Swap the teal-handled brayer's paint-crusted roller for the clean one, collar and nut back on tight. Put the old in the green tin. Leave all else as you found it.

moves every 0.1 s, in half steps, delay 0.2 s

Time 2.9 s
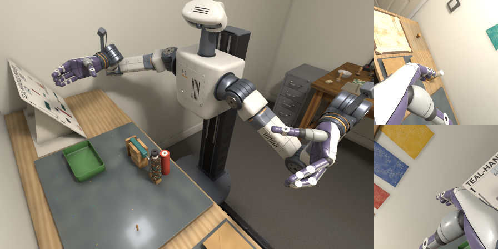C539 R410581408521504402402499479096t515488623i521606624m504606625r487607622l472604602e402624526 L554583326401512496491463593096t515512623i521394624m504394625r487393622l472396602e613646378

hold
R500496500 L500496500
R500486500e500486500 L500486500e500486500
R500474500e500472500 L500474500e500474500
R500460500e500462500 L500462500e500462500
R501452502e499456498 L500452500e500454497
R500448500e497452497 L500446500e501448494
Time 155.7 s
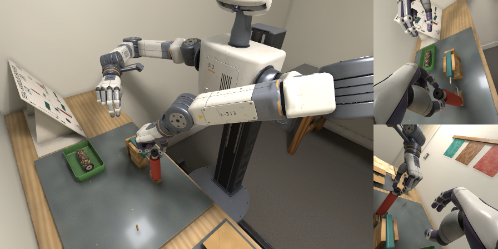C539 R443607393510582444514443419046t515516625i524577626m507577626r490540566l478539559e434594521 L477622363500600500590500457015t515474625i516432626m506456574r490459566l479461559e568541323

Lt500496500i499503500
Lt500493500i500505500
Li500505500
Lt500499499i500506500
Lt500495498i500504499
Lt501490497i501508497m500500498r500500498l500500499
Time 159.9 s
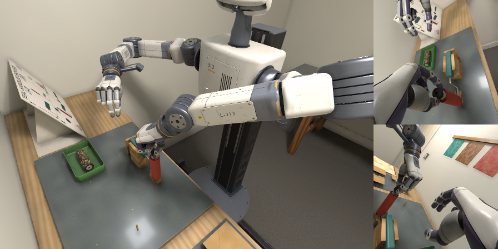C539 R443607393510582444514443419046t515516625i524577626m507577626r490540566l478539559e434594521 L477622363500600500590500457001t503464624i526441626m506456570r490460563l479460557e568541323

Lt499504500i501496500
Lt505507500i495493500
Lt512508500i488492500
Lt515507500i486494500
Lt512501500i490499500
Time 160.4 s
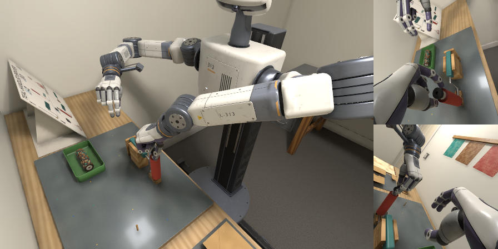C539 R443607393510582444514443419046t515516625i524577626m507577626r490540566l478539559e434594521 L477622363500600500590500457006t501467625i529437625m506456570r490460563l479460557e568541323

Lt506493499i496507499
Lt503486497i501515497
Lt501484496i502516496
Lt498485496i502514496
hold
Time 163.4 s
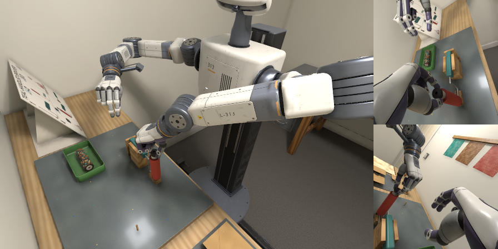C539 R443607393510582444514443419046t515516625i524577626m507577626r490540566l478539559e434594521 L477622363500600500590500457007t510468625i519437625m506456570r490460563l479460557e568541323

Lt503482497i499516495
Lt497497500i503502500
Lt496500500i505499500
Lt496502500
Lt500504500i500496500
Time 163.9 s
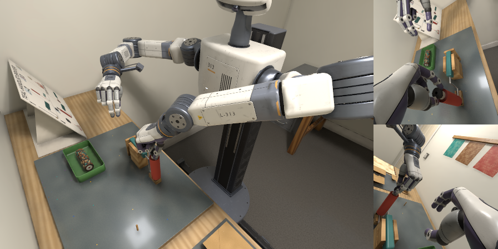C539 R443607393510582444514443419046t515516625i524577626m507577626r490540566l478539559e434594521 L477622363500600500590500457000t502464625i527441625m506456570r490460563l479460557e568541323

Lt507507500i493493500
Lt513508500i487492500
Lt515506500i487494500
Lt510500499i491500499
Lt505491498i497509498
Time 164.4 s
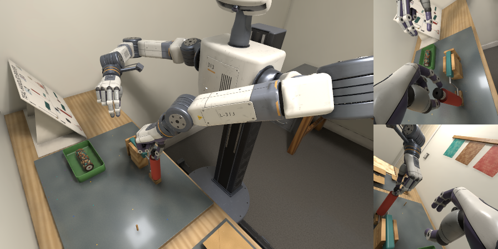C539 R443607393510582444514443419046t515516625i524577626m507577626r490540566l478539559e434594521 L477622363500600500590500457010t506470625i524434625m506456570r490460563l479460557e568541323

Lt502485497i501515497
Lt498484497i502516497
Lt498485496
Lt498485496i503514496
Lt499485496i504515495
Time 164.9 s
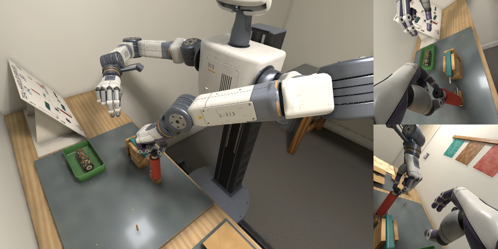C539 R443607393510582444514443419046t515516625i524577626m507577626r490540566l478539559e434594521 L477622363500600500590500457008t515469625i515436625m506456570r490460563l479460557e568541323

Lt499484496i505515495
Lt498483496i504515495
Lt499482496i503515495
Lt500482496i501516495
Lt503482497i500516495
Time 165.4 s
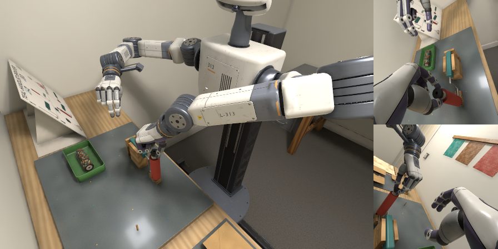C539 R443607393510582444514443419046t515516625i524577626m507577626r490540566l478539559e434594521 L477622363500600500590500457007t509468625i521438625m506456570r490460563l479460557e568541323

Lt497496500i503503500
Lt497500500i504500500
Lt497502500i505498500
Lt498503500i502497500
Lt504506500i496494500
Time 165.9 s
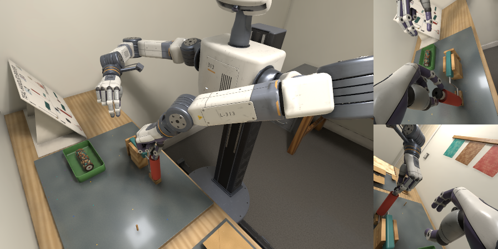C539 R443607393510582444514443419046t515516625i524577626m507577626r490540566l478539559e434594521 L477622363500600500590500457000t501464624i528441625m506456570r490460563l479460557e568541323

Lt511508500i489492500
Lt516507500i486493500
Lt512503500i489498500
Lt507495499i495505499
Lt503487497i500513497
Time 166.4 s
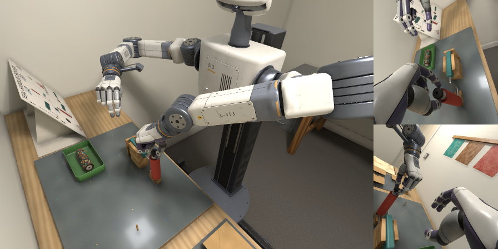C539 R443607393510582444514443419046t515516625i524577626m507577626r490540566l478539559e434594521 L477622363500600500590500457012t509471624i521433625m506456570r490460563l479460557e568541323

Lt501484496i502516496
Lt498486497i502514497
Lt497486496i502514496
Lt497485496i503514496
Lt498484496i504514495
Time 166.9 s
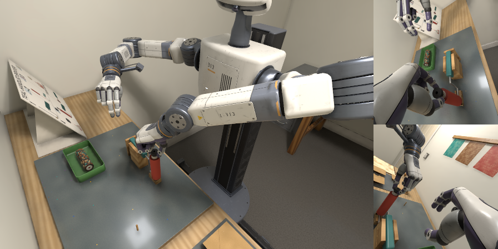C539 R443607393510582444514443419046t515516625i524577626m507577626r490540566l478539559e434594521 L477622363500600500590500457008t515469624i516437625m506456570r490460563l479460557e568541323

Lt499484496i505515495
Lt500483497
Lt501483497i502515496
Lt502483498i500515496
Lt504483497i499515496
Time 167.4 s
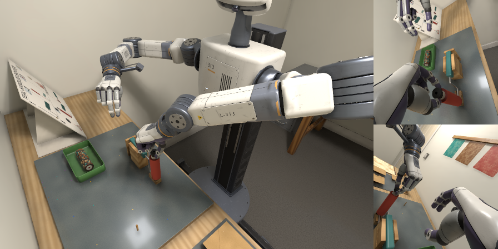C539 R443607393510582444514443419046t515516625i524577626m507577626r490540566l478539559e434594521 L477622363500600500590500457004t507467624i522439625m506456570r490460563l479460557e568541323

Lt497498500i503501500
Lt496501500i505498500
Lt496503500i504497500
Lt502505500i500494500
Lt508508500i492492500
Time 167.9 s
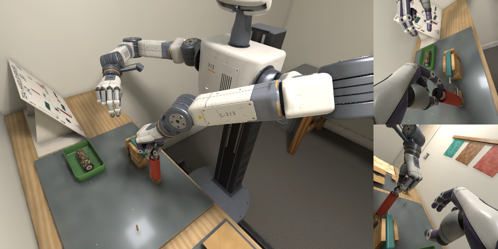C539 R443607393510582444514443419046t515516625i524577626m507577626r490540566l478539559e434594521 L477622363500600500590500457000t501464625i528441625m506456570r490460563l479460557e568541323

Lt515508500i487493500
Lt514506500i487495500
Lt509498499i492502499
Lt504490498i498510498
Lt501484496i501516496
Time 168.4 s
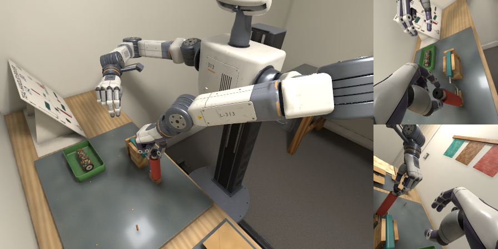C539 R443607393510582444514443419046t515516625i524577626m507577626r490540566l478539559e434594521 L477622363500600500590500457014t512473625i518432625m506456570r490460563l479460557e568541323

Lt498485496i502515496
hold
Lt498486496i503514496
Lt498485496i504514496
Lt498484496i505514496
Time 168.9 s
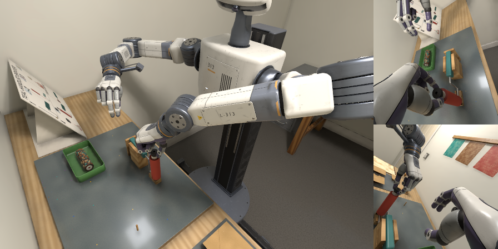C539 R443607393510582444514443419046t515516625i524577626m507577626r490540566l478539559e434594521 L477622363500600500590500457007t514469624i515437625m506456570r490460563l479460557e568541323

Lt498483497i504515496
Lt499482497i503515496
Lt501482497i501516495
hold
Lt497497500i503502500
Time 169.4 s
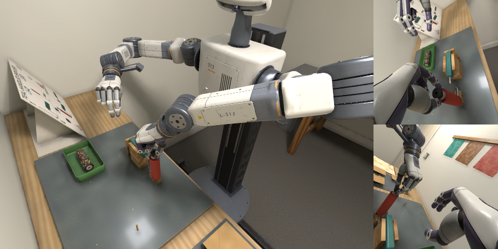C539 R443607393510582444514443419046t515516625i524577626m507577626r490540566l478539559e434594521 L477622363500600500590500457004t506467625i523439625m506456570r490460563l479460557e568541323

Lt496500500i504500500
Lt496501500i506499500
Lt499503500i502497500
Lt506507500i496493500
Lt513508500i488492500
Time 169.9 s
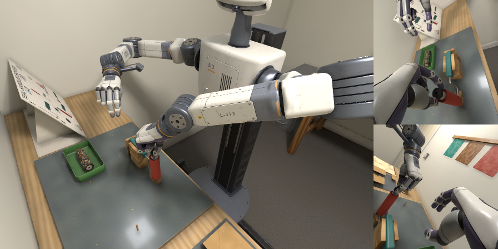C539 R443607393510582444514443419046t515516625i524577626m507577626r490540566l478539559e434594521 L477622363500600500590500457001t500465625i529441625m506456570r490460563l479460557e568541323

Lt515507500i485494500
Lt511502499i489499499
Lt506493498i496507498
Lt502486497i501514497
Lt501484497i502516497
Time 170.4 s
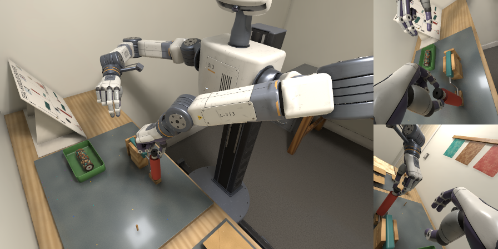C539 R443607393510582444514443419046t515516625i524577626m507577626r490540566l478539559e434594521 L477622363500600500590500457014t514473625i516432625m506456570r490460563l479460557e568541323

Lt498486497i502514497
Lt498486496i503514496
Lt497485496
Lt497484496i504514495
Lt498483496i504515495
